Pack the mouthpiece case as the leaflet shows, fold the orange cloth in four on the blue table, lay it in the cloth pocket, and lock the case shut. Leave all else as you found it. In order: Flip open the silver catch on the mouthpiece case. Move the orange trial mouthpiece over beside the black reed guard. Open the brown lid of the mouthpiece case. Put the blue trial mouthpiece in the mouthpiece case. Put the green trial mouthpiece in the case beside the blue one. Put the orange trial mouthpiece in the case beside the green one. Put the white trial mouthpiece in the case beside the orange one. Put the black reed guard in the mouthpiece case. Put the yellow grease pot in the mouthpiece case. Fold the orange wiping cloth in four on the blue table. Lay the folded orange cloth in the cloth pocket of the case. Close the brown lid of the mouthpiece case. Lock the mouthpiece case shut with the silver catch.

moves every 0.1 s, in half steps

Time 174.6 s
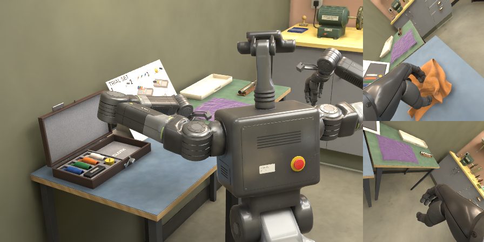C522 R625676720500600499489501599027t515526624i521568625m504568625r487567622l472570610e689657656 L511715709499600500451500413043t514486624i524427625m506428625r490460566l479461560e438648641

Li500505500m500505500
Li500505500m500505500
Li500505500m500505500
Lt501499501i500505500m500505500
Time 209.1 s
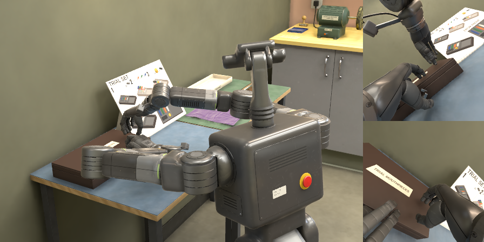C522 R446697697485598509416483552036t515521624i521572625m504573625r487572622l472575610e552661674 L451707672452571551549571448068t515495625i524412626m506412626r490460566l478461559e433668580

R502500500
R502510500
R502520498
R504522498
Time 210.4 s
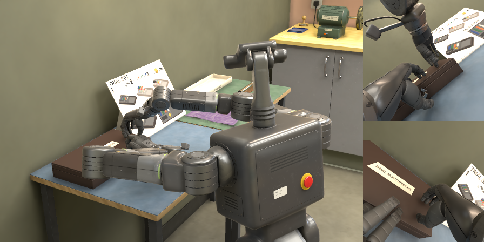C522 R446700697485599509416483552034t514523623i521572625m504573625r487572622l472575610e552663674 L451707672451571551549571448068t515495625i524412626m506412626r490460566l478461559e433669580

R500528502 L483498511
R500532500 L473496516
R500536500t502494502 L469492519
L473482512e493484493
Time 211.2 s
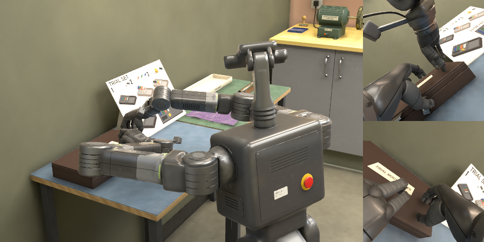C522 R446699697485599509416483552034t514524624i521572625m504573625r487572622l472575610e552663674 L445701674451571551549571449068t516495625i524412626m506412625r490460566l478461559e431664577

Rt503491501 L487484483e490488477
R500540502t503490502 L487492483t499499500
L487496483t497499499
Rt503490502 L486498481t494499499
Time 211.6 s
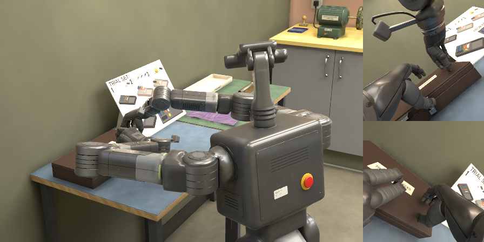C522 R446699697485599509416483552034t515523624i521572625m504573625r487572622l472575610e552663674 L443698671452571552549571449068t522495625i524412626m506412625r490460566l478461559e429663573

L484498481t491499499
Rt502489502 L485498483t487500499
Rt501488502
Lt484501500
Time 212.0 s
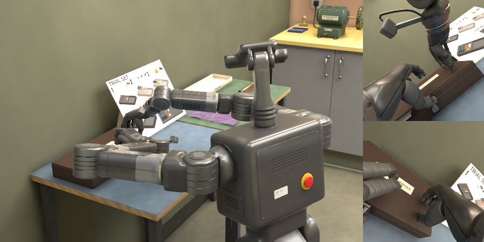C522 R446699697485599508416483552034t516524624i521572625m504573625r487572622l472575610e552663674 L442698669452570552549571449066t525493624i524412626m506412625r490460566l478461559e428663571

Rt501487501 Lt482501500
Lt481502499
Rt501487501 L492502495t479501499
Rt500486502 L498500500t477501498
R500536498 L505500508t475501498
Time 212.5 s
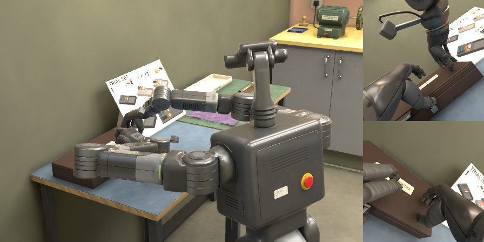C522 R446699697485598508416483552035t516523624i521572625m504573625r487572622l472575610e552663674 L443698669452570552549571450067t520494625i524412626m506412625r490460566l478461559e429663572

R500524498 L511498513t475501497
R502510500t500482501i500504500m500504500r500504500l500504500 L519494510t478501497
R512492499t501474500i500509500m500509500r500510500l500509500 L532480495496502500500t482501497e505484516
R526472498t501467498i500514500m500514500r500514500l500514499 L544466476494502497500t487505497i500496500m500496500e503472510
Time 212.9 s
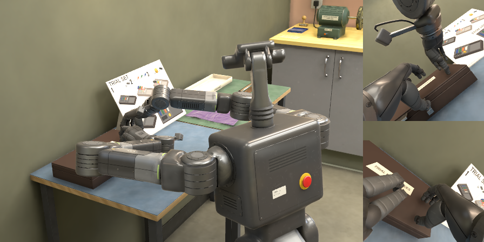C522 R447699697486599508416484552055t516509625i521578625m504579626r487579622l472581610e552662674 L447696671452571551550570449068t502495623i524412626m506412626r490460566l478461559e430663576

R548450494t500464495i500517500m500517500r500516500l501512499 L541452460485500489500t490512497i500490500m500491500
R566432492t499485497i500517500m500518500r500517499l501512497 L533446459476500480500t509515501i499489500m500486500
R574432492t499496499i500518499m500518499r501515499l501512495e565468531 L521448462472500474500t516514501i500489499m500485500
R572438494i500513499m500514500r500514500l500513494e564468527 L515454465472502474500t516508501i500492498
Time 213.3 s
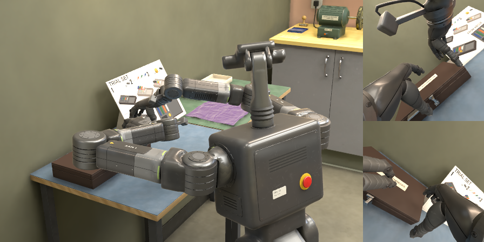C522 R459686696485598510416482552096t515486622i521601625m504601625r488599621l473595607e563658680 L453687663463584540558554439096t509511623i524399625m506396626r490460566l478461559e429655573

R556452495i500508499r500510500 L508464471476500478500i500494498
R540466497t500501501l499507497 L506476479483500483500t504501500
R520480498l499503498 L503486490i500498500
R508492497 L502494496496500498500
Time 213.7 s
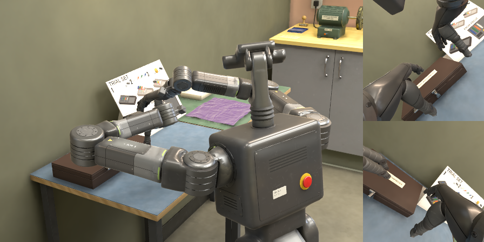C522 R466680696485598510416482552096t515487623i521604625m504606626r487607622l472604602e571654683 L454683659471591531562542434096t515512623i524393624m506393626r490460566l478461559e429650570

hold
hold
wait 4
R502500500 L502502498
hold
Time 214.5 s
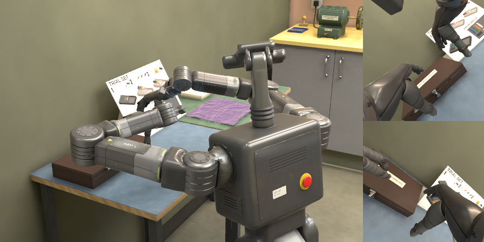C522 R466681696485598509416483552096t515488623i521604625m504606626r487607622l472604602e571654683 L454683659471591530562542434096t515512623i524394624m506393626r490460566l478461559e429650570

hold
L502498500
hold
hold
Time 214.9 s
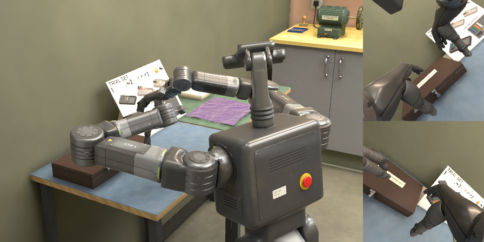C522 R466681696485598509416483552096t515488623i521604625m504606626r487607622l472604602e571654683 L454683659471591530562542434096t515512623i524394624m506393626r490460566l478461559e429650570

hold
hold
hold
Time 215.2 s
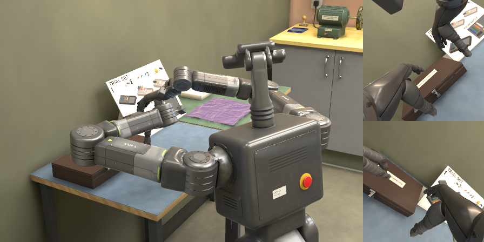C522 R466681696485598509416483552096t515488623i521604625m504606626r487607622l472604602e571654683 L454683659471591530562542434096t515512623i524394624m506393626r490460566l478461559e429650570

hold
hold
hold
hold
hold
hold
R502498498
done
